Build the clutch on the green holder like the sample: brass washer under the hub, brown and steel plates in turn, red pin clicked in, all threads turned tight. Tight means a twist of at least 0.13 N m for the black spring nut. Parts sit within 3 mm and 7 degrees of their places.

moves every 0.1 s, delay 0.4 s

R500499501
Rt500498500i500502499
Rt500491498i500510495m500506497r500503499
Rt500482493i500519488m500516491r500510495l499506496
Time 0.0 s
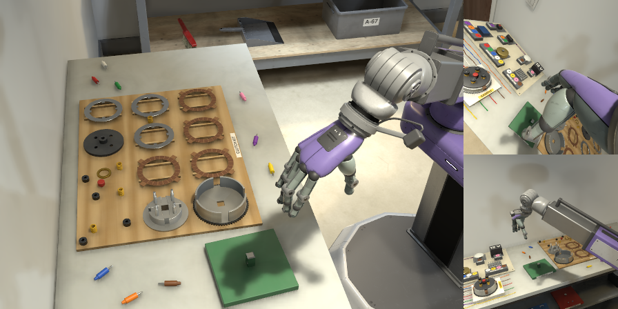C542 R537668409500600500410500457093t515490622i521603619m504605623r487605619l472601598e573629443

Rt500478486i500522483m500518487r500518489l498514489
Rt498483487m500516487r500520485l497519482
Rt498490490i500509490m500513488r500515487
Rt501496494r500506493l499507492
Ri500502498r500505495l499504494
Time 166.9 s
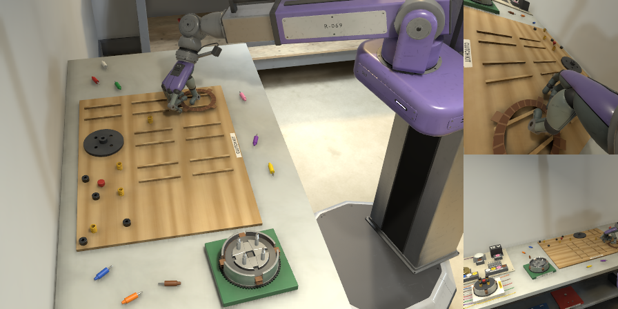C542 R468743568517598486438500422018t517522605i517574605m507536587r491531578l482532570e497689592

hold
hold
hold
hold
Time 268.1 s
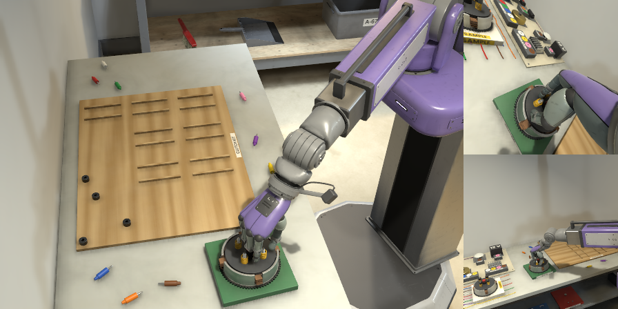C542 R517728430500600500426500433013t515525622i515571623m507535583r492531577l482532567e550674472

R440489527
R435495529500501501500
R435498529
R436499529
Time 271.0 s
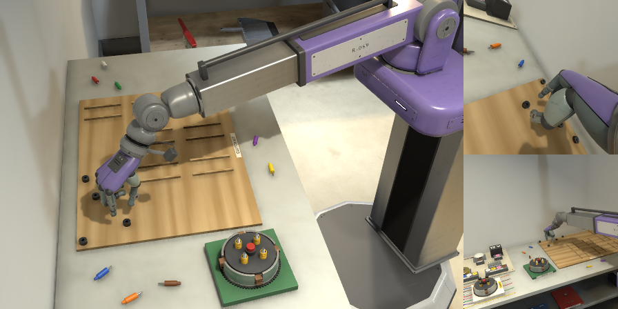C542 R439733464500600500424500435014t515525622i515571623m506536587r492531578l482532570e480679496

hold
hold
Rt500503500i500493499
Rt500504500i501492499
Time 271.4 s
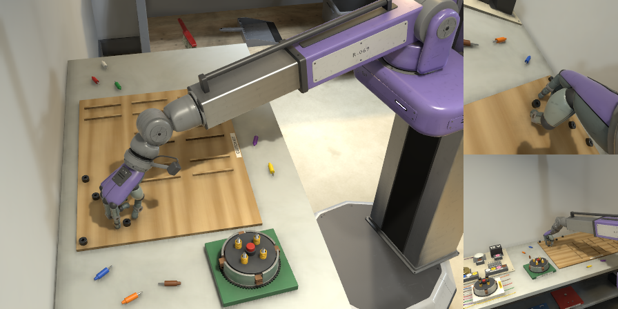C542 R440740462500600500424500435014t515525622i515571623m506536587r492531578l482532570e481686494

hold
Rt500504500i500499500
Rt500504500
Rt500504500
Rt500504500i500498500
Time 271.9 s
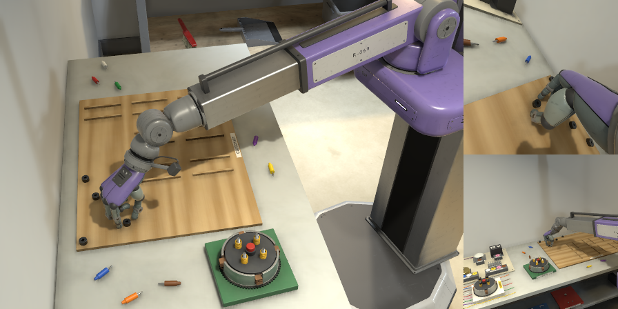C542 R440740462500600500424500435010t515526622i515565623m506536587r492531578l482532570e481686494

Rt500505500i500497499
Rt500505500i501496499
Rt500505500i500499500
Rt501503499i500502501m500500499
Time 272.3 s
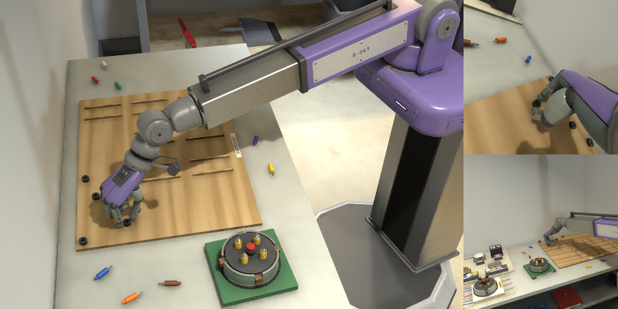C542 R440740462500600500424500435005t515531622i515564623m506536587r492531578l482532570e481686494

Rt501507497i500497500m500498496r500499497l501499498
Rt501507497i501493499r500499496l501499496
Rt500508498i501490498m500498496r500499496l502499496
R501499501t500508498m501498496r500499496l502499496
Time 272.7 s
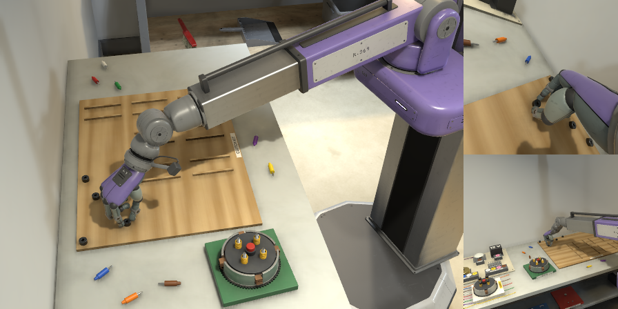C542 R440740462500600500424500435002t515533623i516563622m506536587r492531578l482532570e481686494

Rt500509498m501498496r500499496l501500496
Rm500499496r500499496l501499496
Ri501493498m500499496r500499496l501499496
R501497501m500499496r500499496l500500496
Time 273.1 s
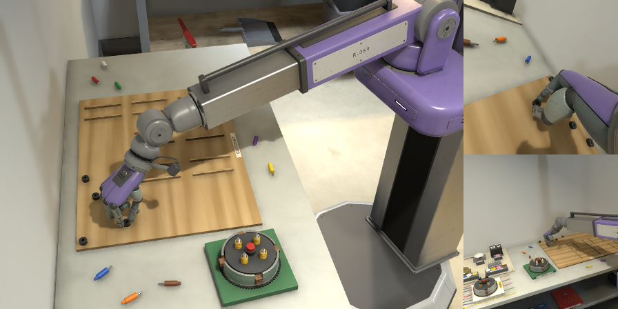C542 R440740462500600500424500435000t515535622i516562622m506534582r492530575l483531566e481686494

R500494501i501491498m500499496r500499496
R500488501m500499496r500499496
R501481501500499500500m500500496r500500496l500501498
R504469500500492500500
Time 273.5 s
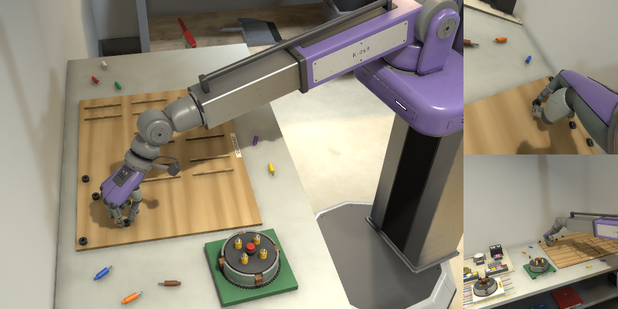C542 R440740462500600500424500435000t515536622i516563622m507533577r492529570l484530560e481686494

R507460498500483500500
R516454495500471500500m500500498r500501498
R526454490499462500500
R535463487499457500500
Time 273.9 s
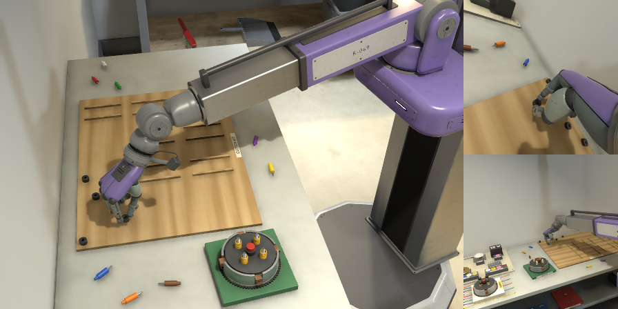C542 R440736462500600500425500434000t515536622i516563622m507532573r492528567l483531558e481682495

R540474485499455500500
R542486484500454500500
R543493483500454499500
R542497483500454499500
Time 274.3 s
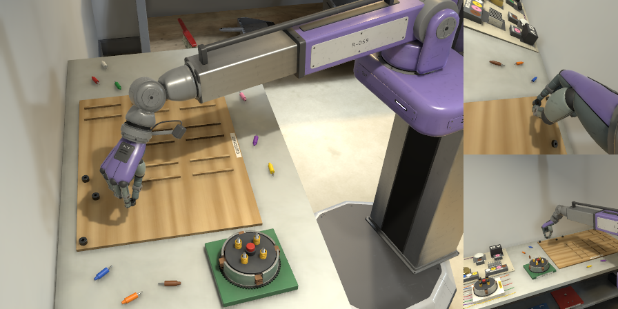C542 R446720460500600500451500413000t515535622i516563622m507532571r492529565l483531556e479669497

R542499483500454499500
R543499483500455499500
R544499482500454499500
R546500482500454499500
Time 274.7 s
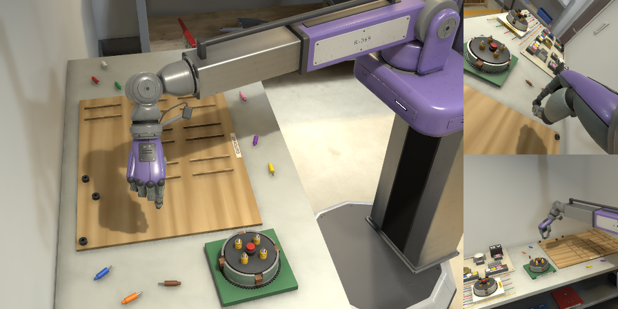C542 R464713453499600500517500401000t515535622i516563622m507532570r492529565l483531556e479663492

R548501481501455499500
R551503480501458499500
R549506481501463498500
R538511485501473498500
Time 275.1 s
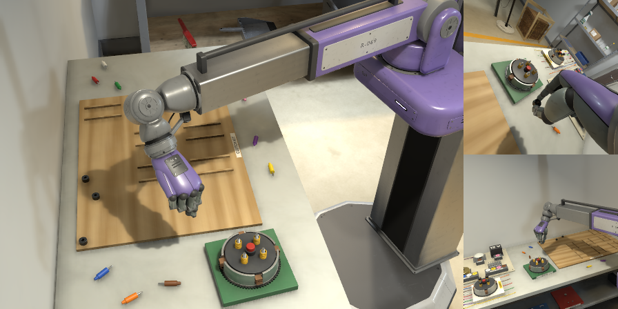C542 R480713446499600499570500429000t515535622i516563622m507532570r492529565l483531556e480662479

R524514491501484499500
R512512496
R505506500500497500500
R502501501
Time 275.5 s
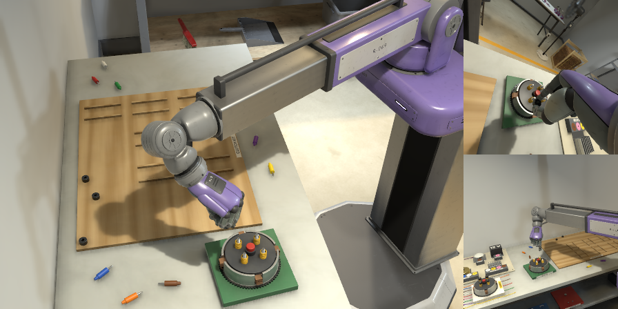C542 R499715438500600500597500475000t515535622i516563622m507532570r492529565l483531556e489664459

hold
hold
hold
hold
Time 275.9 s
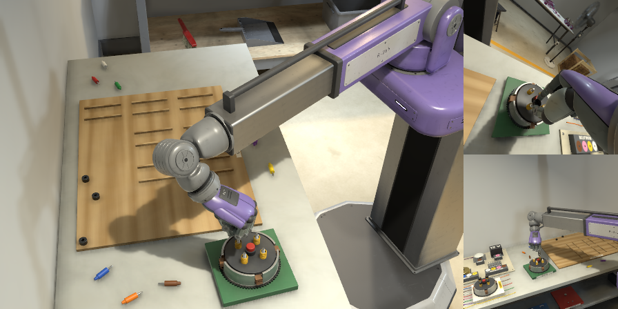C542 R503719436500600500599500485000t515535622i516563622m507532570r492529565l483531556e494668453

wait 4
R500500501
R500502501
R500505500
R500505501
R501505501
R501505502
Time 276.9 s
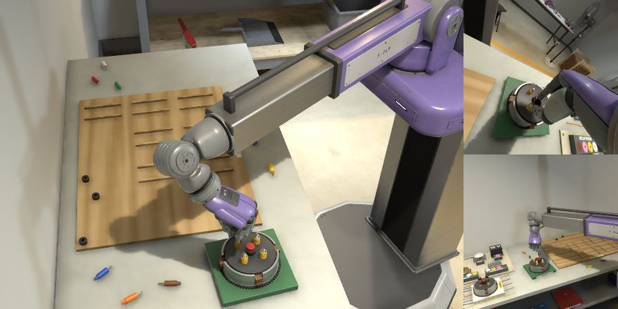C542 R503720436500600500599500485000t515535622i516563622m507532570r492529565l483531556e494668453

R500498501
R500495501
hold
hold
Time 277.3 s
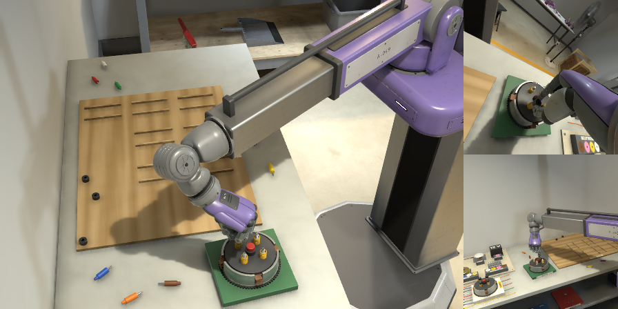C542 R503722435500600500599500485000t514535622i516563622m507532570r492529565l483531556e494670452

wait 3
R501499503
hold
Rt502509497r500500498
hold
R500501502
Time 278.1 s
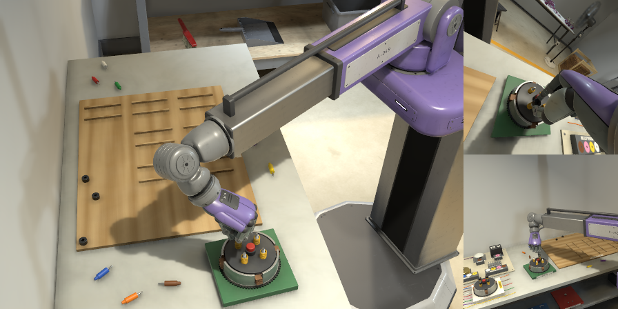C542 R503721435500600500599500485000t515535622i516563622m507532570r492529565l483531556e494670452

R500503502
R500504501
R501503501
hold
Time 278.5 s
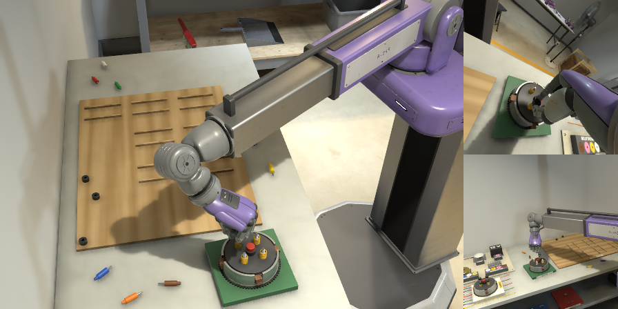C542 R503721436500600500599500485000t515535622i516563622m507532570r492529564l483531556e494670453

hold
R500499501
hold
hold
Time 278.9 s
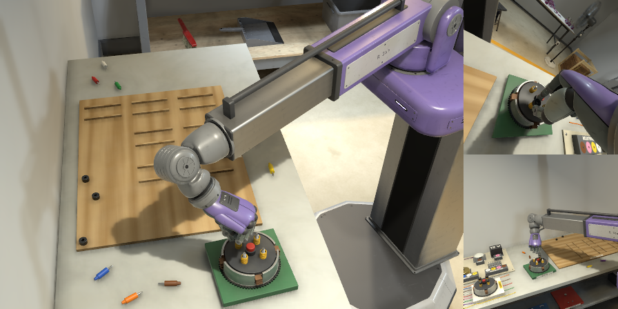C542 R503723436500600500599500485000t515535622i516562622m507532570r492529564l483531556e494671453

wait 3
R501499502500503500500t502511496i502489497l501500501
R501499502500507500500t502516493i503483495l501500502
R500499502500514500500t503518493i503483495
R500499502499522500500l500500501
R500499502499537500500
R501500502500551501500
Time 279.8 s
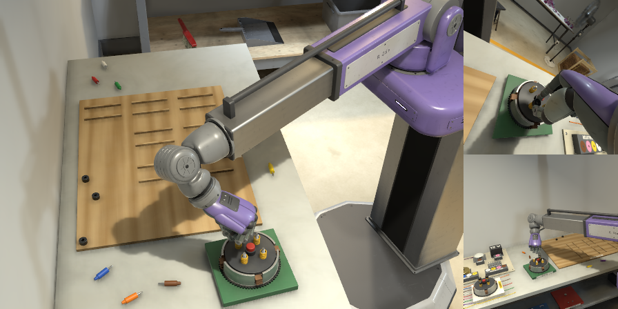C542 R503723436500600500599500483000t515535622i516562622m507532570r492529564l483531556e494671453

R501500502500561500500
R501500502499563500500
R501501501499564501500
R501501501500563501500
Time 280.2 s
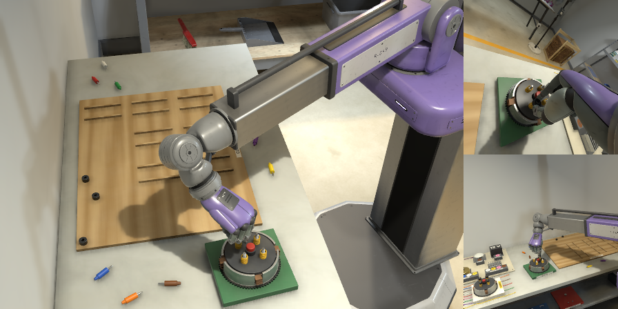C542 R503723436500600500590500456000t515536622i517562622m507532570r492529564l483531556e496671461

R501501501500563501500
R501501500499562501500
R502501500499561502500
R501501499500559502500
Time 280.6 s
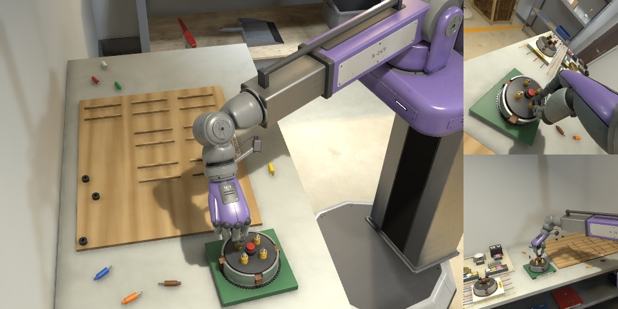C542 R503723436501600501518501402000t514535622i517561622m507532570r492529564l483531556e511671477

R501501499500558501500
R500500499500560501500t506518492
R500500499500561502500
R499500499501563502500
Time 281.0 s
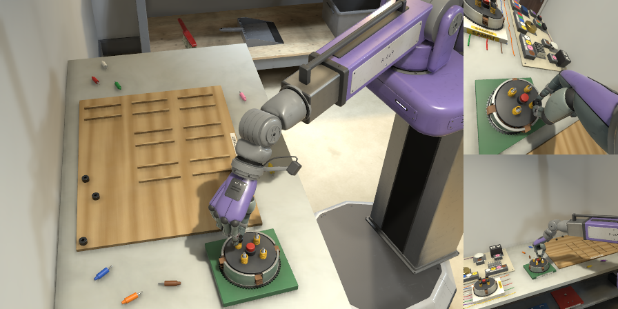C542 R504723436501600500440501420000t514535622i517561622m507532570r492529564l483531556e532671479

R499500499501563501500
R499500499501563500500
R499500500501564500500
R499500500502563500500
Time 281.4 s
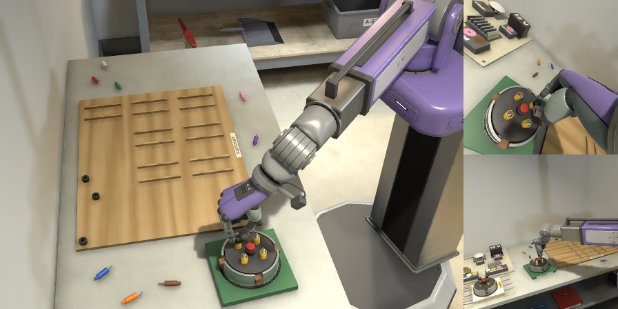C542 R504723436501600499401501488000t514535622i517561622m507532570r492529564l483531556e544671467

R499500500502564500500
R499500500501562499500
R499499500501546499500
R499499500501523499500
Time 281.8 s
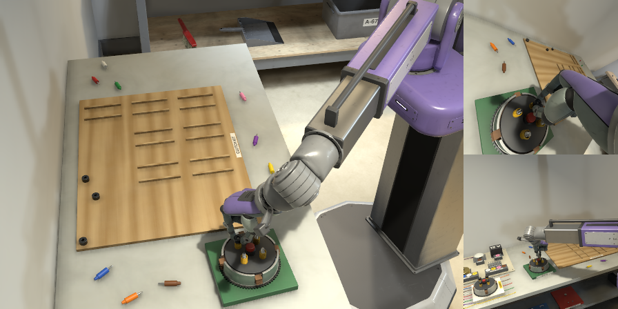C542 R504724436500600499418501558000t514535622i517561622m507532570r492529564l483531556e542671445

hold
hold
R500499501500498500500t506516494i502485496
R500499501500495500500t503507498i501493499r500500499
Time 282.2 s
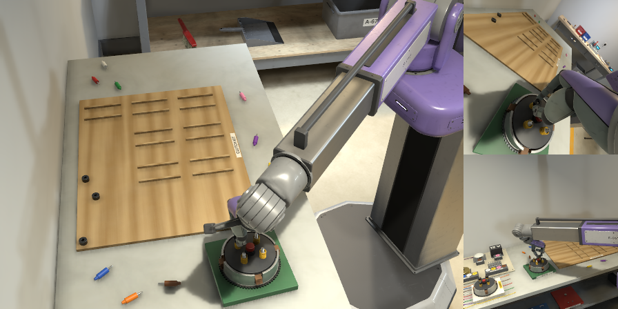C542 R504724436500600500486500599000t514536622i517562622m507532570r492529564l483531556e526671430

R500499501500487500500t499500500i500499500r500500499
R500498501500477500500t499499500i500501500r499500500
R500497501500461500500r499500500
R501497501500447500500t500500499i500501500r500500499
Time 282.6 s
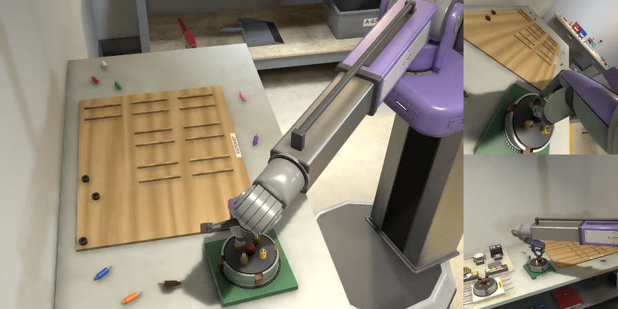C542 R504724436500600500487500599000t515536622i517562622m507532570r492529564l483531556e525671430

R501497501500439500500t500499500i500502500r500500499
R501498502500436501500t500497500i500503500
R501498502499435501500t500497500
R501499502499435501500t501496500m500500503r500500503l500500502
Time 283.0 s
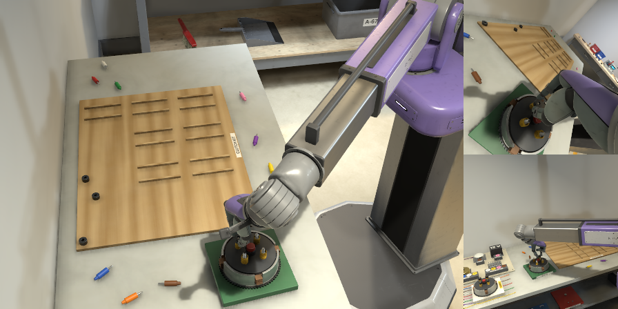C542 R504723436500600500451500587000t514533622i517564623m507532570r492529564l483531557e532671433

R501498501499436500500t501496500i499502500m500499507r500501507l500500508
R501499501499436500500i499502500m500502510r499501505l500500506
R500498502498438500500t500498500m500502506r499500503l500501508
R499498502498440500500i499501500m500501504r499502505l499501505
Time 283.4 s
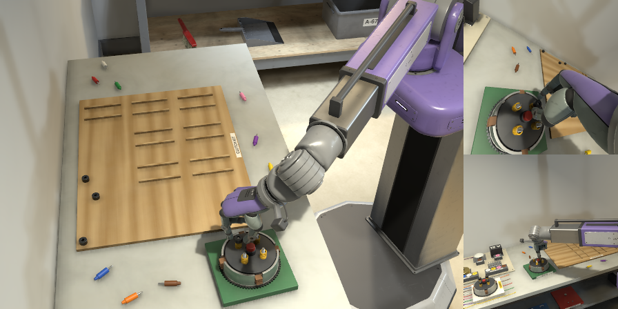C542 R504723436501600501405500530003t514531622i517566623m507532570r492529564l483531557e545671452

R499498502498441500500m500501503
R499499501498441500500r500501503
R499499501498440499500m499501503r500501503l500501502
R499498500499438499500m499501503
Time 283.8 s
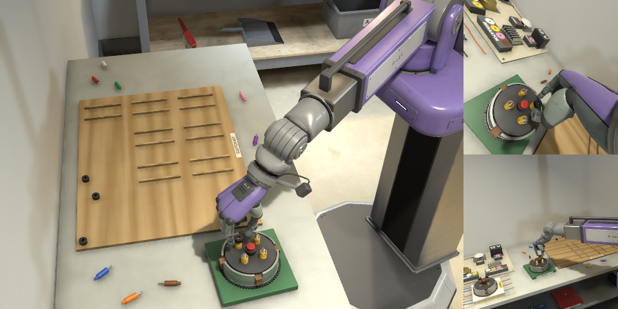C542 R504723436500600501420501440009t515527622i516568623m507533579r492529572l482531564e542670472

R500498500499436499500m500501503r500500502l501500503
R500498500499435499500m500501503l501500503
R500498501500435498500m500501502l500500501
R499498501500436498500m500502502l500500501
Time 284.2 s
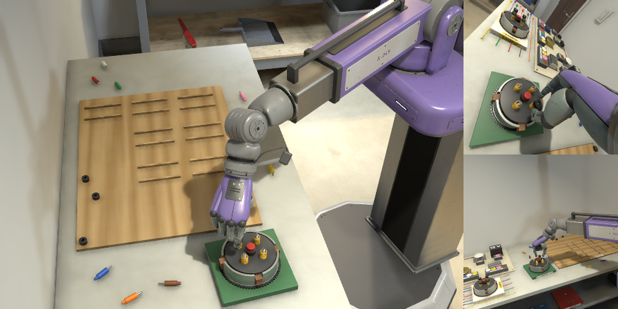C542 R504723436499600501487501401010t515527622i515569623m506534583r491531577l481532568e526670480

R500499501500437498500
R500500501500438498500
R500500501501452499500
R500500500501473499500
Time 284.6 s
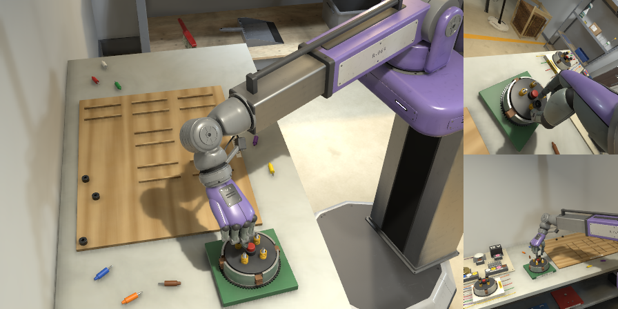C542 R504723436499600500567501426010t515527622i515569623m506535586r491531578l482532570e505671472

R500499501501490499500
hold
hold
hold
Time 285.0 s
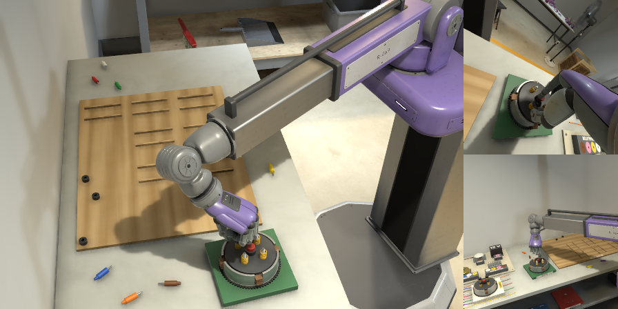C542 R504724436500600499599500489011t515527622i515569623m507537587r491531578l482532570e495671454

hold
Rt500502500i500501500
R501499502500501501500t500505500i500498500
hold
Rt500504500
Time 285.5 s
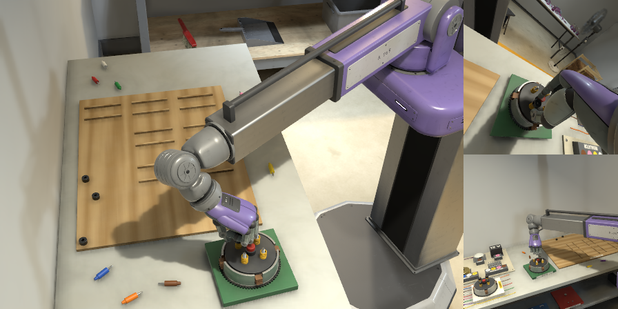C542 R504724436501600500600499494011t515527622i515569623m507537587r491531578l482532570e494672451

Rt500504500i500497500
R500499501500501500500t500502500
R500499501500502500500t500499500i500497500
R500499501500503500500i501496500
R501498502500504500500i501495500
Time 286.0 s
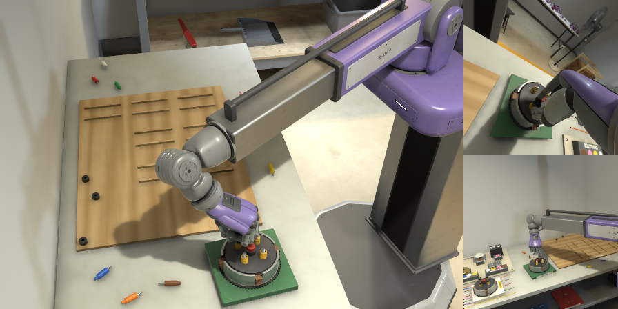C542 R504724436500600500600500493006t515531622i515567623m507537587r491531578l482532570e495671451

R501498502500507500500i501495499
R500499502499514500500t500502500i500498500
R500499501499524500500t501509497i501493498m500499498r500500498l501500499
R500499502500539500500t502516494i502486496m500498496r500499496l501499496
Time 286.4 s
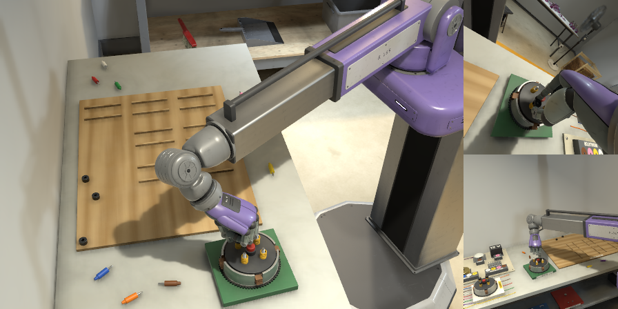C542 R504724436500600500600500490004t515531622i516564622m507537587r491531578l482532570e494671451

R500499502500553500500t502518493i503482495m500498496l502499496
R501499502500561500500m500498496r500499496l502499496
R501499501499564501500m500498496r500499496l502500496
R501499501499564501500t505516494m500498496r500499496l501499496
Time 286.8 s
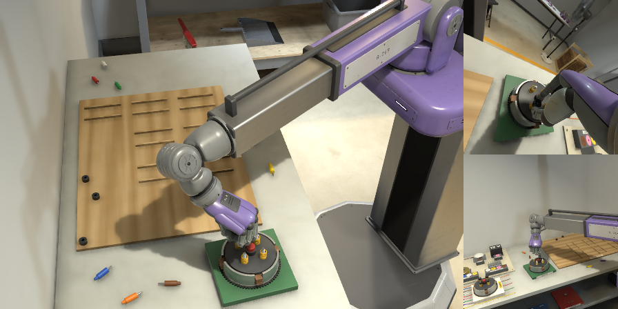C542 R504724436500600500596500472002t515532622i516561622m507537587r491531578l482532570e495671456

R500499502499564501500t507517494m500499496r500499496l501499496
R500499502500564501500i501486496m500499496r500499496l500499496
R501499502500563501500m500499496r500499496
R502499502500561502500t507518493m500499496r500499496
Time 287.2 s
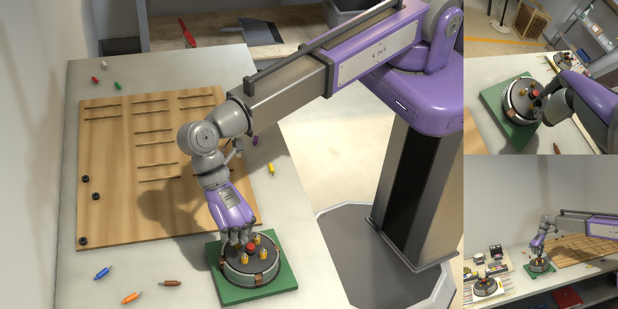C542 R504724436501600501551501414000t512533621i518558622m507534581r492530574l484531564e506671473

R502499502500559502500m500499496r500499496l500501498
R502499501500559502500
R501499501500559501500m500500497r500500497
R501499501500561501500
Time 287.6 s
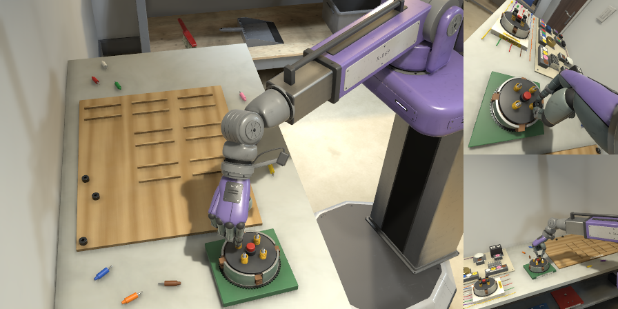C542 R504724436502600501468502405000t513533622i517558622m507532576r492529569l484530559e527671480

R501499501501563501500
R501499500501564501500t506517494m500501498r500501497
R501499500501564501500
R501499500501564501500
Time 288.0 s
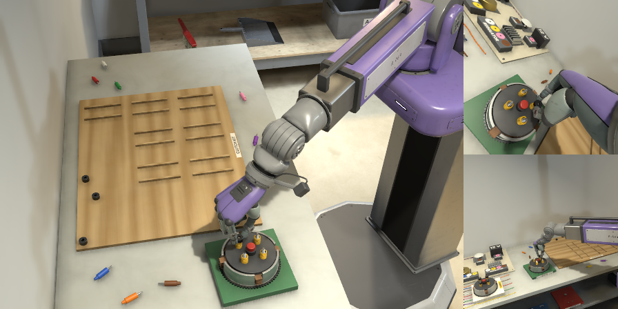C542 R504724436502600500410502457000t514533621i517559622m507531572r492528566l483531557e542671471

R501499500502564500500
R501499500502563499500
R501499499501563499500
R500499499501547499500
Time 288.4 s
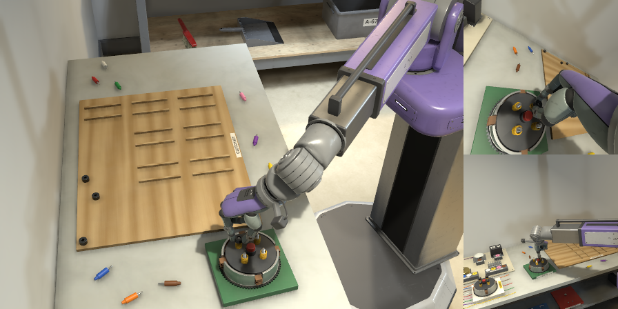C542 R504724436501600499404501529000t514533621i517559622m507532570r492528565l483531557e544671451

R500499499501523499500
hold
hold
R500499501500500500500
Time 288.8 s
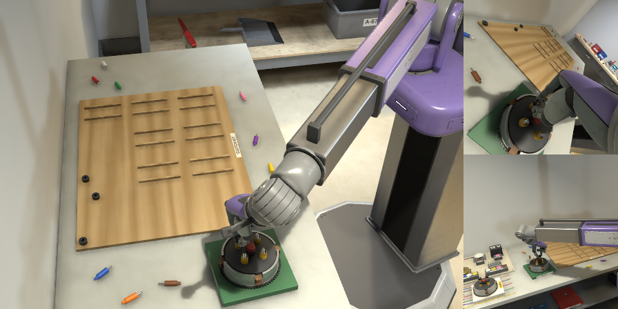C542 R504724436499600499469501595000t515534621i516559622m507533570r492529564l483531557e530671433

hold
hold
hold
hold
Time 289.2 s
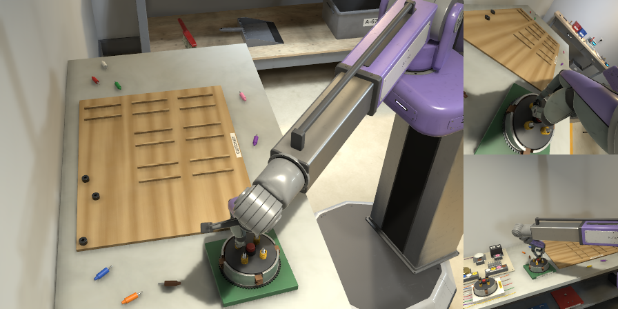C542 R504724436500600500489500599000t516534621i516560622m507533570r492529564l483531557e525672430

R500499501
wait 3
R500499501500498500500t502510497i501491498r500500499
R501499500500495500500t500502500i500498500r500500499
R501498500500488499500t500499500i500501500r499500500l500500499
R501497500500478499500r499500500l500500499
R501496501500461500500t500499499i501500500r500500499l500500501
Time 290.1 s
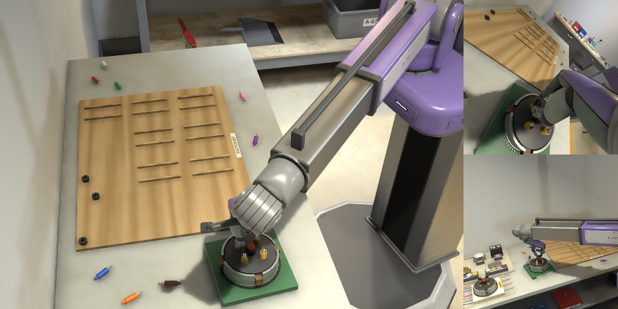C542 R504724436500600500489500599000t516534622i516560622m507533570r492529564l483531557e525672430

R501496501499446501500t500499500i500499500r501500500l500500501
R501497501499437500500t500496500i499502500
R501498501500436500500t500493500i499507500m500502505r500501506l500499505
R501498501500436501500t500495500i499508500m500501510r499501507l500500509
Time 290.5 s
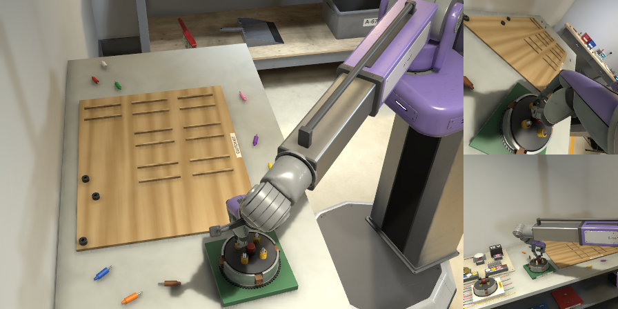C542 R504724436501600500468500595000t516532622i516562622m507533570r492529565l483531556e528671431

R500499502499436501500i499505500m500500510r499501504l500500506
R500499502498436500500i500501500m500502509r499501503l500500505
R500499502498436500500t499500500i500499500r500501503l500502507
R500498502498438500500m499502504r500501503
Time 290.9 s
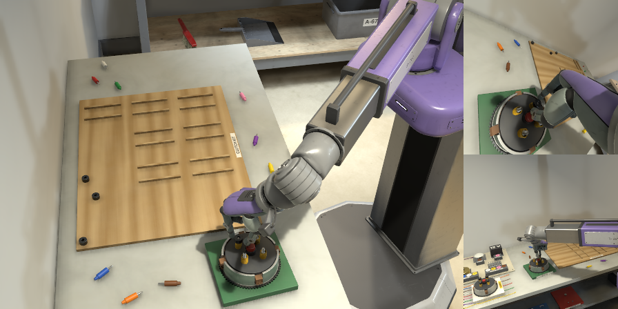C542 R504723436502600501409501541008t516527622i515567623m507534573r492529568l483530559e542670446

R500498502498440501500m499501503r500501503
R499499502498441500500r500501503
R499499502498440500500m500501502
R499499501499438499500l500500501
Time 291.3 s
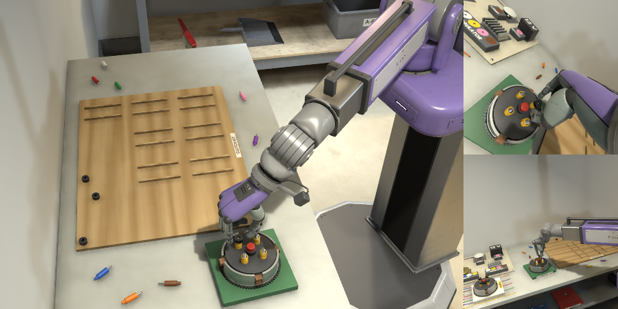C542 R504723436501600502410502457012t515526622i515569623m507535583r492531574l482531567e544670468

R499498500499436499500
R499498500499435498500
R499498501499435498500
R500498501499436498500
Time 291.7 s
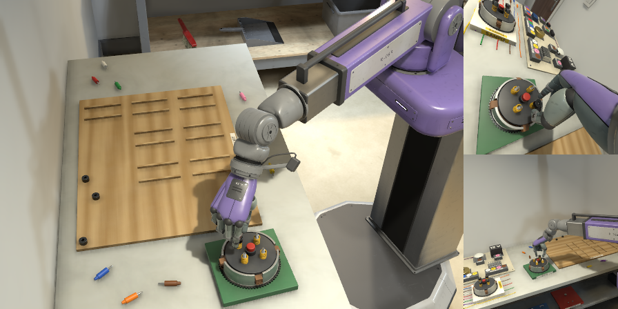C542 R504723436500600502459501409012t515526622i515569623m506536586r492532578l482532570e531670480

R500498501500435499500
R500500501500435499500
R500501501501436499500
R500501501501453498500
